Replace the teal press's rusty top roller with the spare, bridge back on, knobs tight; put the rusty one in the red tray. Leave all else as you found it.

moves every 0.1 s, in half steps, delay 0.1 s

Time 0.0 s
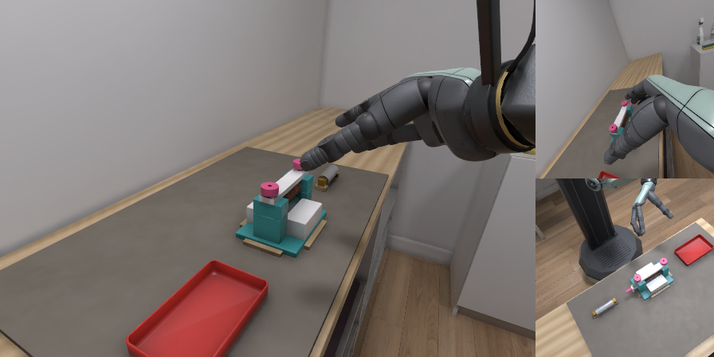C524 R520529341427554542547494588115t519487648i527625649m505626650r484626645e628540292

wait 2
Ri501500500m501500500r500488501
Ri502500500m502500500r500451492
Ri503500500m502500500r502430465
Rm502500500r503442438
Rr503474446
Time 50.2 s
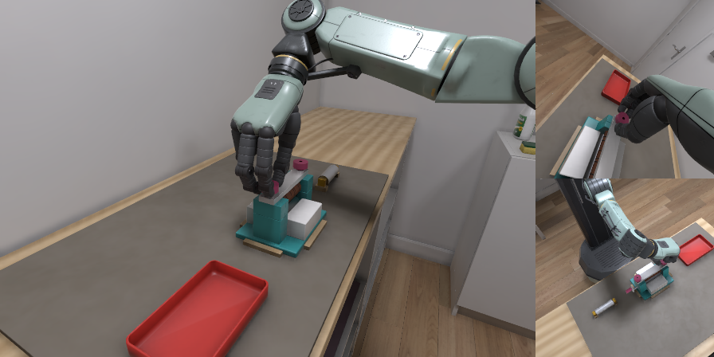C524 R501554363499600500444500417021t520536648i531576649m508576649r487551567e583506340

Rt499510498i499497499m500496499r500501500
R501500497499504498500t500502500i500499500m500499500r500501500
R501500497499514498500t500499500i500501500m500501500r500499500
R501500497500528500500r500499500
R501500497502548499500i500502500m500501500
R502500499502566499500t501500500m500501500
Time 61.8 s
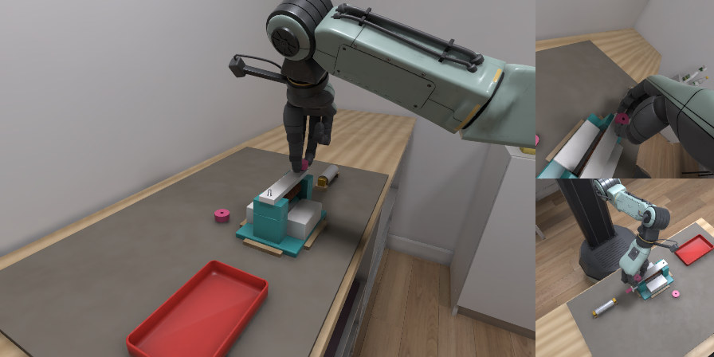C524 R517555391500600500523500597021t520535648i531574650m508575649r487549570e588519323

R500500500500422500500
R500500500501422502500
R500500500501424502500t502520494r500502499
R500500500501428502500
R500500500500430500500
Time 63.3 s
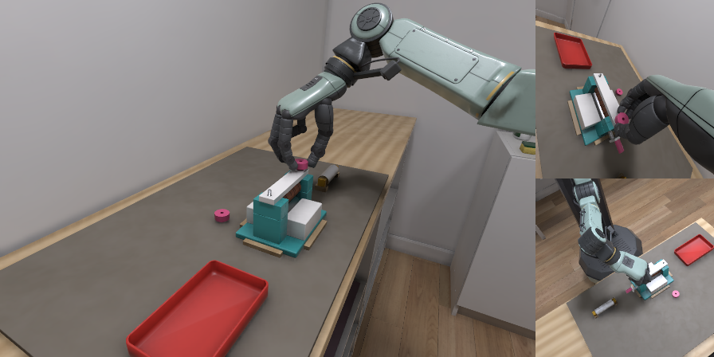C524 R517555391500600500403500475020t521535648i531574650m508574649r487552568e602519340

R500500500500428500500
R500500500500434500500
R500500500500442500500t500520494m499491497
R500500500500448500500
R500500500500454500500
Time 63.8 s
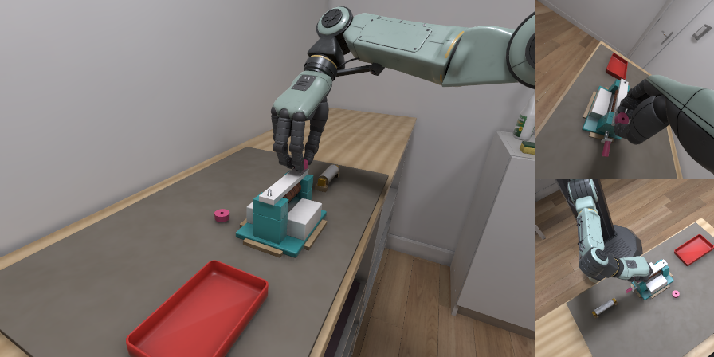C524 R517555391499600500441500419020t521535648i531574650m508574649r487552568e589498355

R500500500500460500500
R500500500499468498500
R500500500501476497500
R500500500502488499500
hold
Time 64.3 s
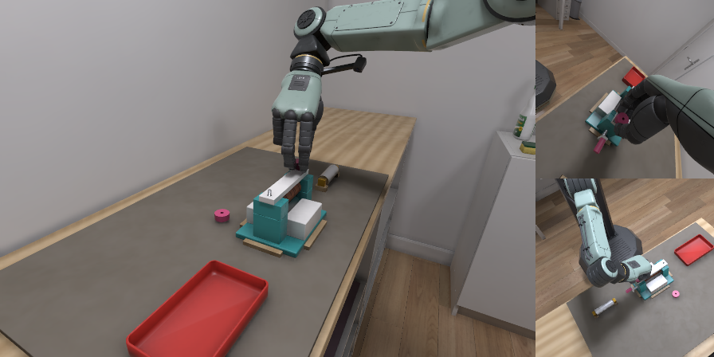C524 R517555391500600500465500406020t521535648i531574650m508574649r487552568e581483360

R500500500500500500500t499520494
hold
hold
Rt499517495i498491497m500493497
R500502500500502500500t499507498i499496499m500497499
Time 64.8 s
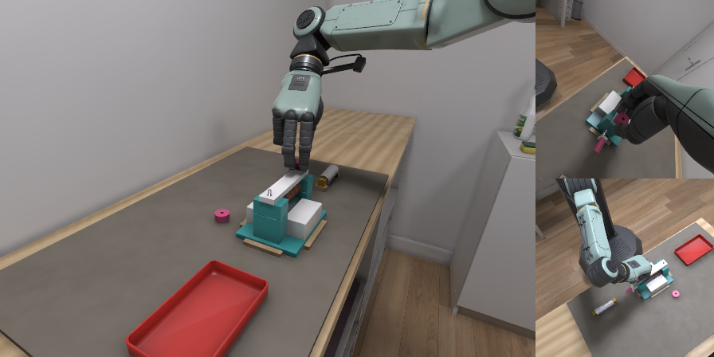C524 R517555391500600500465500406020t521535648i531574650m508574649r487552568e581482361

R500502500500514500500t500499500i501500500m500501500
R500500500500526500500i500501500
R500500500500536500500
R500502500500544500500t501500500i499501500m500500499
R500502500500550500500t501498500i500502500m500502500
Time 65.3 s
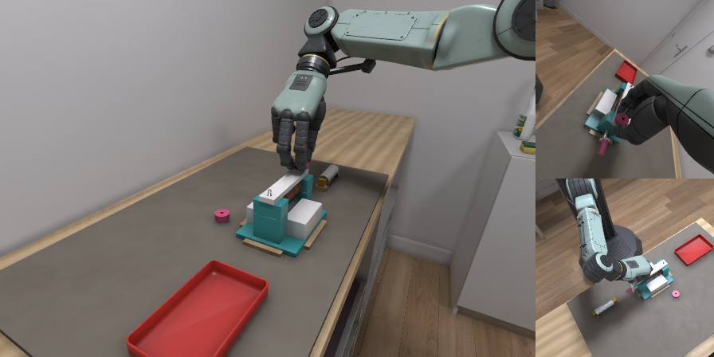C524 R517554391500600500445500416024t520533648i531576650m508576650r487552568e586493357

R500502500500558500500t501496500i500505500m500504500
R500500500501564502500t500496500m500504500
R500500500501568502500t499498500i500504500m500504500r500499503
R502500499500572500500t499500500r500497507
R501500497500574500500r500497508
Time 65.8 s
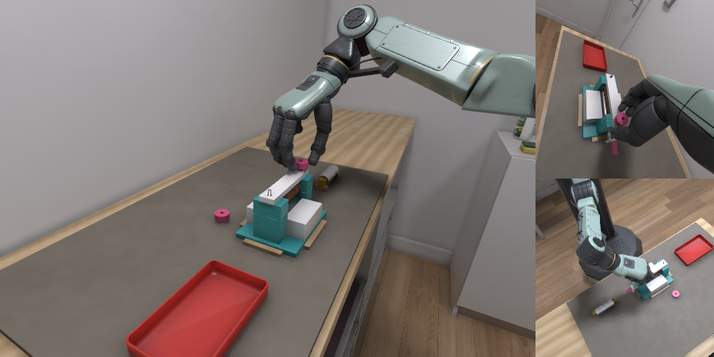C524 R517555391500600500405500469034t520529648i531582650m508582650r487550571e600516343

R499502498500576500500r500498507
R499502498500574500500r500499505
R499500498500570500500r500500503
R498500501502570499500t499500501r500500502
R498502501502570499500
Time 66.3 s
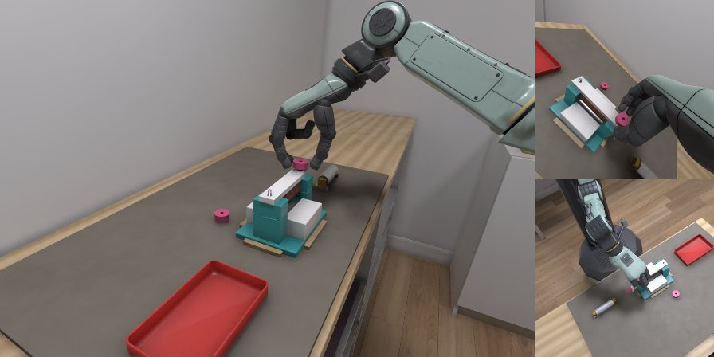C524 R517555391500600500408500539034t520529648i531582650m508582650r487548579e606527330

R499502498502570499500
R499500498502570499500
R499500498501570497500
R497502499499570498500
R498502501499570498500
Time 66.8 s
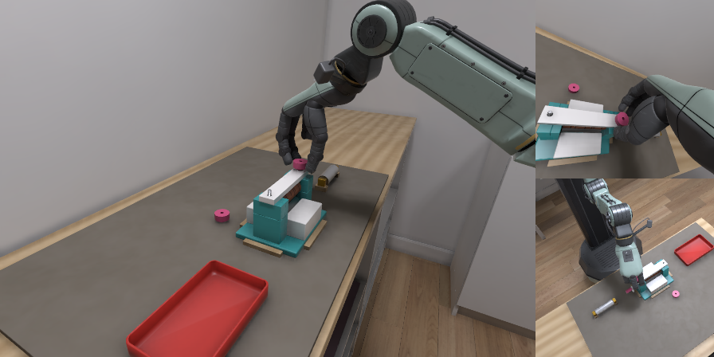C524 R517555391499600499453500588034t519529649i531582650m508582650r487548580e602528322

R498502501501570497500
R499500498501572497500
R499500498501576497500
R498500501499578498500
R498500501498578496500
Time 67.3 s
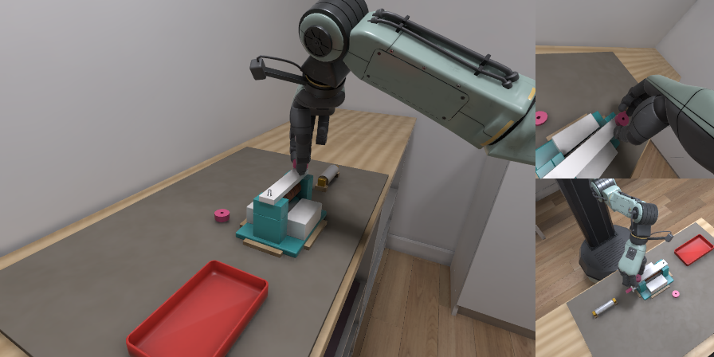C524 R517555391499600500522500597034t519529649i531582650m508582650r487548580e589520322

R499500498498576496500
R499500498499572498500
R500498500499566498500
R500498500499554498500
R500498500499542498500
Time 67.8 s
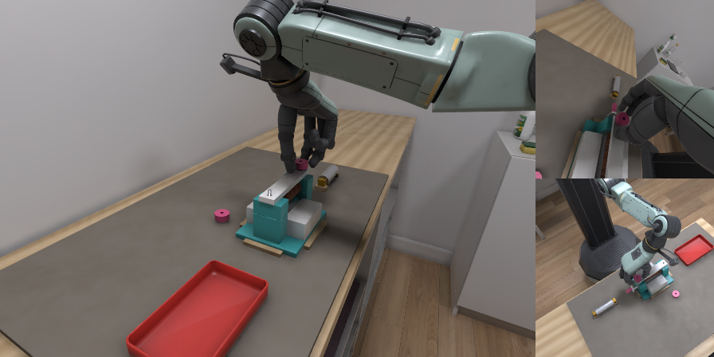C524 R516555391500600500577500564034t519529649i531582650m508582650r487548580e573502329

R502498499499524498500
hold
hold
hold
Rt500503500i500498500m501499500
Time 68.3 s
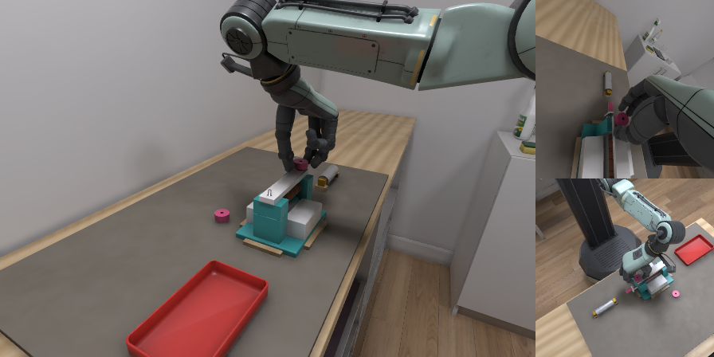C524 R517555391501600500583499555034t519529649i531582650m508582650r487548580e570498331

R498500501t500507500i500495500m501496500
Ri500495500
R500498500t500505500i500495500m500495500
R502498499500494500500t500502499i500499500m499500500
R502500499500486500500t501507498i499498499m499499499r500500499
R500500500500468500500t501513496i499495498m500496498r500500496
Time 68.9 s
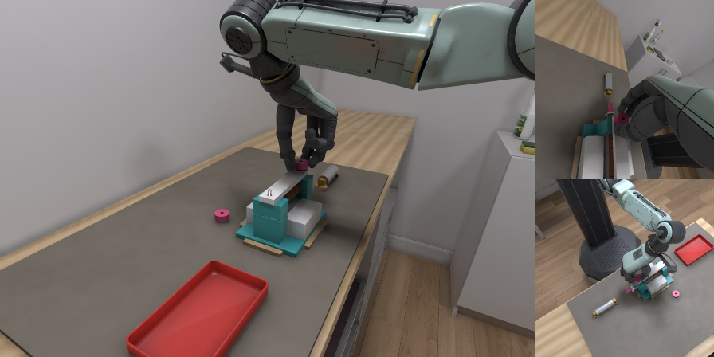C524 R517554391501600500582500557024t520534649i531577650m508578650r487548580e570498331

R501500502500450500500t501516496i499494498m500494498
R503498501501438502500t500514496i499494498r500500496
R503498501501432502500t500515496i499493498r500500497
R501500502500428500500r500500497
R501500502500424500500r500501497
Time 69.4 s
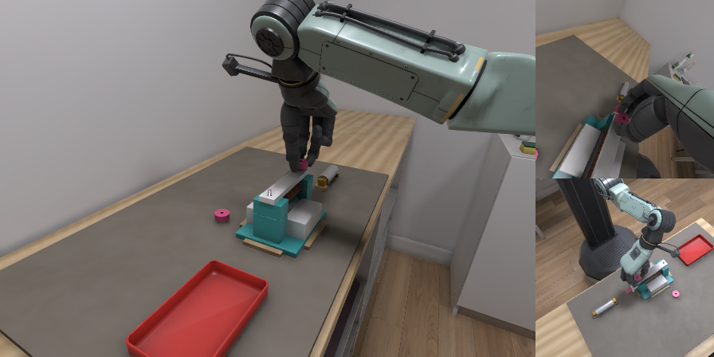C524 R516555391500600500546500589021t520536649i531576649m508577649r487548574e582514324

R503498501501422502500r500501497
R501498502501422502500
R501500502501424502500r500501497
R501500502499426503500
R501498502499428503500
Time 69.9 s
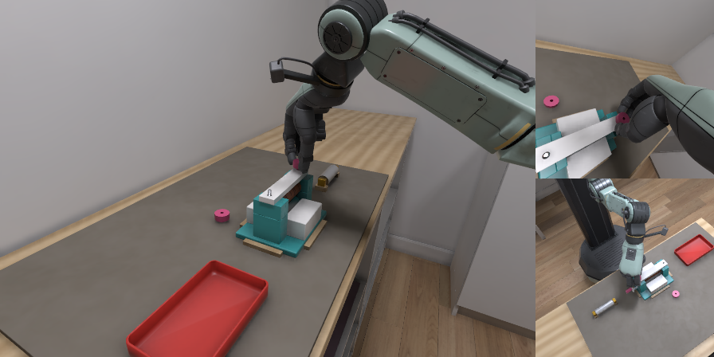C524 R517555391501600500474500597021t520536649i531576649m508577649r487550570e598526321

R501498502501428502500i499494499r500502499
R499500503501430502500
R499498503499432503500
R499498503498432501500
R499500503498430501500
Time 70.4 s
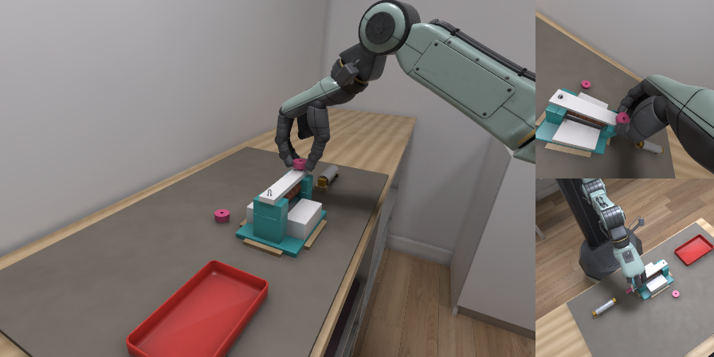C524 R517555391501600501415500553021t520536649i531576650m508577649r487552568e606528327

R499500503498428501500
R499500503498428501500
R499500503496426502500
R496500502496424502500
R496500502498422501500
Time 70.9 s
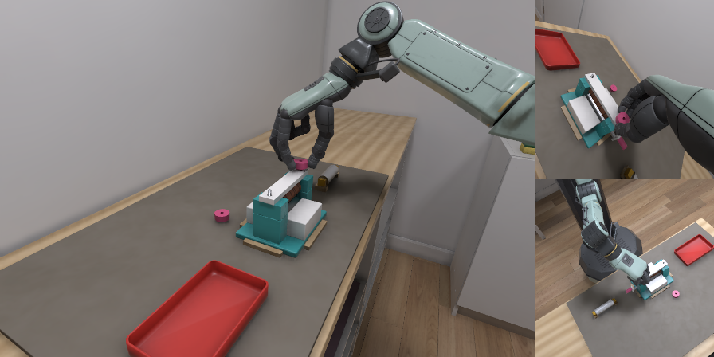C524 R517555391500600501401500486021t520536649i531576650m508577649r487552568e602519341

R498498501498422501500
R498498501497428499500
R496500500499434498500
R497500499500440500500
R497498499498446501500
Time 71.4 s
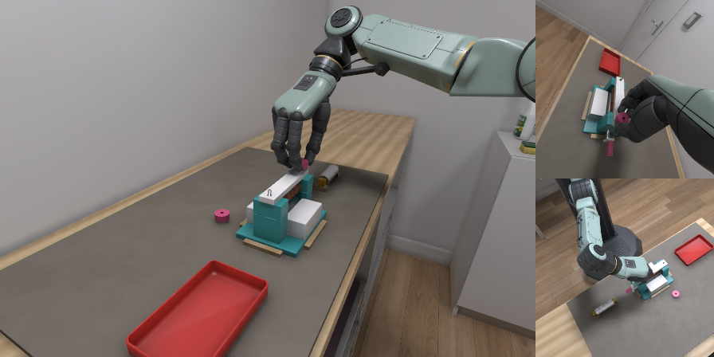C524 R517555391500600501432500426021t520536649i531576650m508576649r487552568e590501354

R497498499497456499500
R497500499499464498500
R497498499500470500500
R497498497500480500500
R497500497499490498500t499514496i499494498m500495498
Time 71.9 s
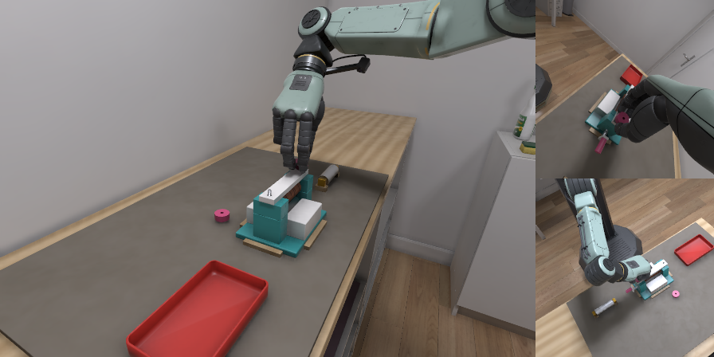C524 R517555391499600500462500408021t520536649i531576650m508576649r487552568e582485360

hold
hold
Rt499513496
R499500498500504500500t499506498i500498499m500498499
R497500499500514500500t501500500i500501500m500501500
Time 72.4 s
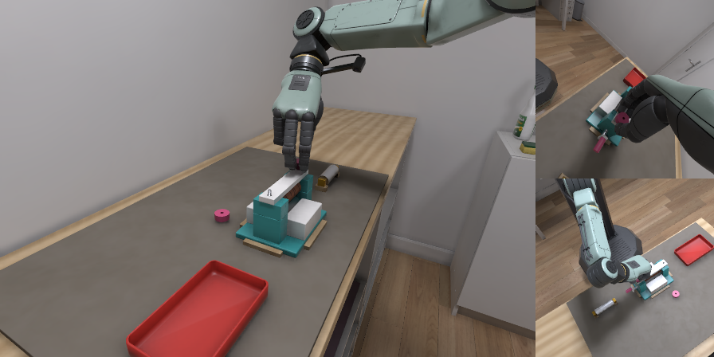C524 R517555391500600500466500406021t520536649i531576650m508576649r487552568e580480361

R497498499500526500500t500499500
R499500498500536500500i500501500m500501500
R501500497500542500500t500499500i500501500m500501500
R501500497500548500500t500499500i500502500m500502500
R499500498500554500500t501496500i500504500m500504500
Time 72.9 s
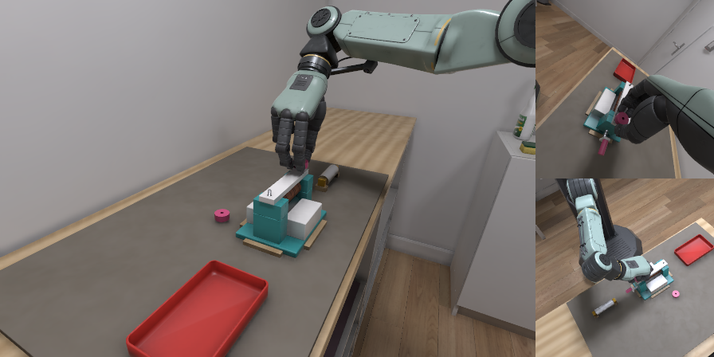C524 R517554391500600500442500418026t519533649i531578650m508578649r487552568e588497356

R500500500498560501500m500503500
R500500500498566501500m500501500
R502502499500572500500t500499500m500501500r500498505
R501502497500574500500i500501500m500501501r500497508
R499500498500576500500r500497508
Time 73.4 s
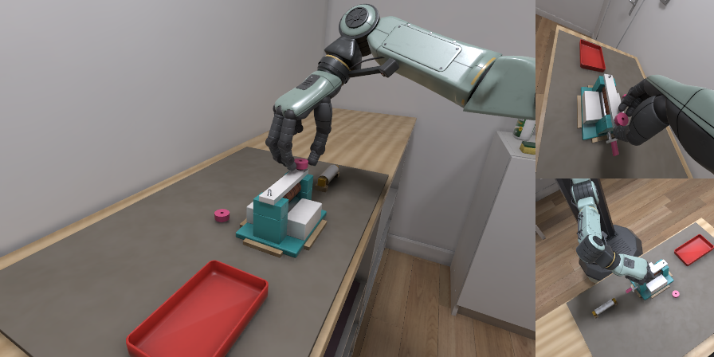C524 R517554391500600500406500466033t520529649i531582650m508581649r487551569e599516344

R500500500500574500500r500499506
R500502500502572499500r500500504
R500502500502570499500
R497500499502570499500
R499500498500570500500
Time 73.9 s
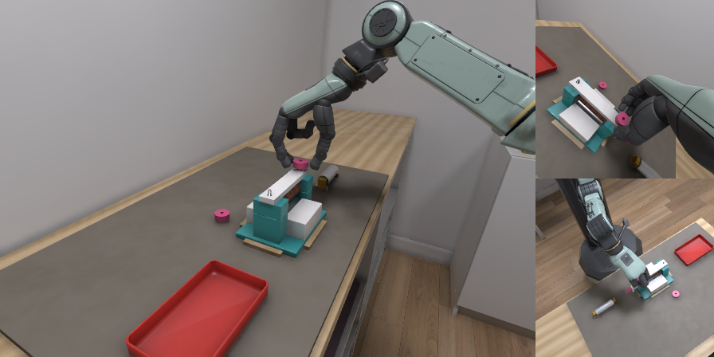C524 R517554391500600500409500542034t520529649i531583650m508582650r487549579e606527328

R499500498500570500500
R498502501501570497500
R498502501501570497500
R497500499501570497500
R497500499501572497500m500501500
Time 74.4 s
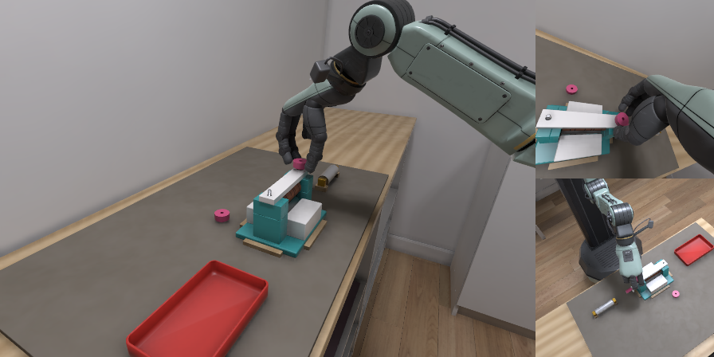C524 R517554391499600500456500590034t520529649i531583650m508582650r487549579e601527321

R500502500501574497500
R500502500499576498500
R498500501499578498500
R497500499498578496500
R499500498498576496500
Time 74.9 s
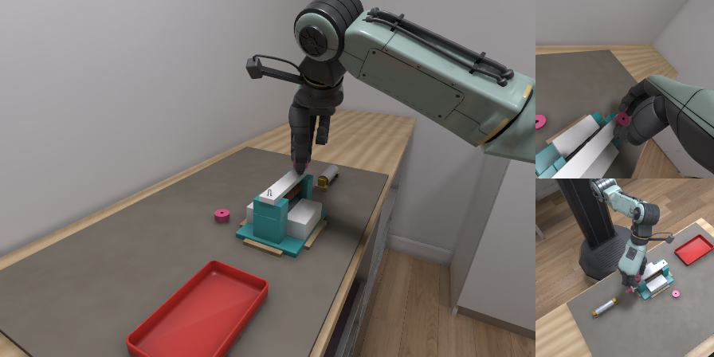C524 R517555391499600500528500596035t520529649i531583650m508583650r487549579e585517323

R500498500499572498500
R500498500499566498500
R500498500499556498500
R500498500499546498500
R502498499499530498500
